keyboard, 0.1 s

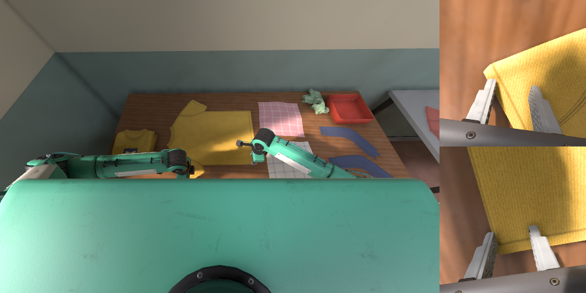R 176 726 298, 0 100 0, 0 0 100, 40. L -158 727 205, 0 100 0, -1 0 100, 41. Base. Head 0 63. Camera 1526, 0 89 45, 100 0 0

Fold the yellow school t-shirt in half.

R> f1 L> f1
